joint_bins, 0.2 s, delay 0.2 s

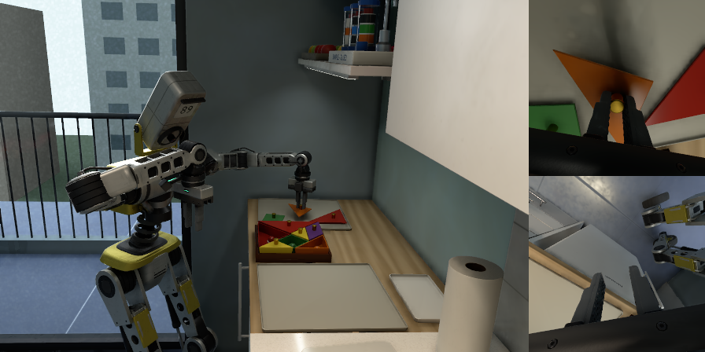R joints 115 48 -87 123 -63 99 -5, 321 -160 222, -1 0 -100, -99 13 1, 31. L joints -34 78 42 91 -100 97 -95, 316 573 59, 0 0 -100, 100 4 0, 16. Torso joints 421. Base. Camera 1060 -1064 697, -48 84 -27, 87 50 2

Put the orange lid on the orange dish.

128 128 128 128 128 128 128 72 132 149 121 133 147 127 126 0 128 128 128 128
